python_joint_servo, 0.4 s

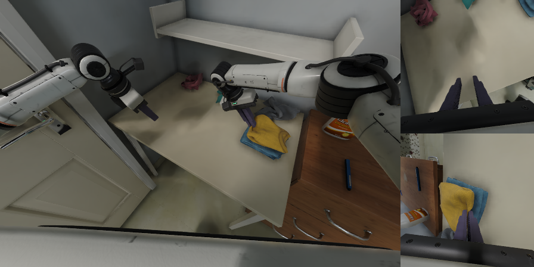R joints 93 3 -117 54 -92 101 73, 551 -200 881, -7 -60 -80, 39 72 -57, 4. L joints 69 53 -62 106 73 -83 5, 534 223 932, 33 -18 -93, -67 -73 -10, 33. Torso joints 347. Base. Head 3 52. Camera 145 4 1309, 62 3 -78, 5 -100 0
right.servo_j([1.630, 0.057, -2.041, 0.945, -1.606, 1.767, 1.273])
right.gripper.move(0.004)
left.servo_j([1.197, 0.916, -1.086, 1.845, 1.267, -1.445, 0.083])
left.gripper.move(0.033)
torso.move(0.347)
base.move(0.000, 0.000, 0.000)
head.move(0.053, 0.899)

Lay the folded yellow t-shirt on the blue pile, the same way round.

right.servo_j([1.603, 0.011, -2.051, 0.873, -1.614, 1.767, 1.253])
right.gripper.move(0.006)
head.move(0.054, 0.898)
